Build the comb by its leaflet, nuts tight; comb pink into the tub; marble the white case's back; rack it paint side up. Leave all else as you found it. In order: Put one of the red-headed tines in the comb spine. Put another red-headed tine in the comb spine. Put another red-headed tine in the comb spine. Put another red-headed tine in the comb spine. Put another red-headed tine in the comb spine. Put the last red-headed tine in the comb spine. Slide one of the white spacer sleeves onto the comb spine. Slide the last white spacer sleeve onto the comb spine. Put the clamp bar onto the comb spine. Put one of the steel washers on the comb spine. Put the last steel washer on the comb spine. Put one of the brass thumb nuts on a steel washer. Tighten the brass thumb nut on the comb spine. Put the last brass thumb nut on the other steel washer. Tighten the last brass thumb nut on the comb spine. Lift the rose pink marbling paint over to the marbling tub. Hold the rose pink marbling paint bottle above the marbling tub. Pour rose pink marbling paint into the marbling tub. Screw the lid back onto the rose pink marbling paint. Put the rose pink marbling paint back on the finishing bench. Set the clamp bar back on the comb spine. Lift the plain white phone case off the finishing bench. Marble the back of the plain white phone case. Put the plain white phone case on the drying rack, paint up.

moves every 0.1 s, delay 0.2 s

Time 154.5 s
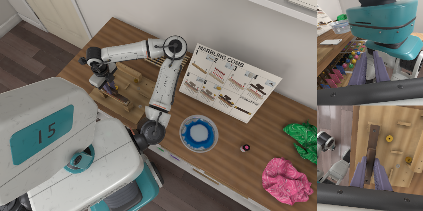C567 R436713360501600499551500586019e511640366 L392726290593525474473499404017e308679242

hold
R500504500
R500509500500500500513
R500510500e500500500
R501507500
R500503500
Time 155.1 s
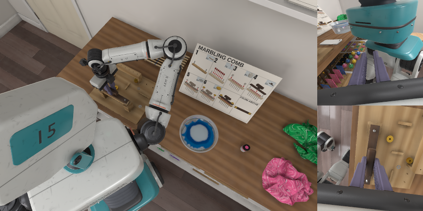C567 R436716360501600499551500586019e511641366 L392726290593525474473499404017e308679242

R500501500
hold
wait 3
R500496500
R500491500
R501484501
